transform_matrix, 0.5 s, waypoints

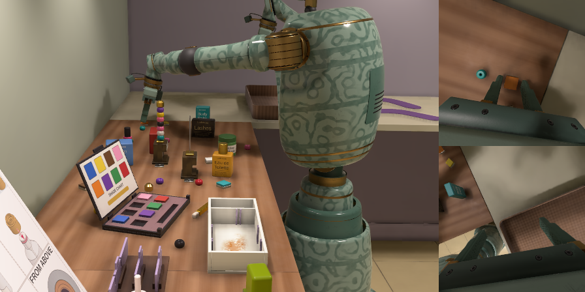R 409 -281 238, 25 9 -97, 34 -94 0, 110. L 685 105 31, 21 14 -97, 57 -82 0, 38. Base. Camera -485 1662 499, 46 -84 -28, -88 -48 2
right matrix: 0.908 0.338 0.247 0.409 0.327 -0.941 0.086 -0.281 0.262 0.003 -0.965 0.238; gripper: 0.110
left matrix: 0.797 0.568 0.207 0.685 0.550 -0.823 0.141 0.105 0.250 0.002 -0.968 0.031; gripper: 0.038
base: 0.000 0.000 0.000

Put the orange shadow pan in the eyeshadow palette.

right matrix: 0.908 0.338 0.248 0.409 0.327 -0.941 0.086 -0.281 0.262 0.003 -0.965 0.239
left matrix: 0.796 0.568 0.208 0.685 0.550 -0.823 0.141 0.105 0.251 0.002 -0.968 0.020
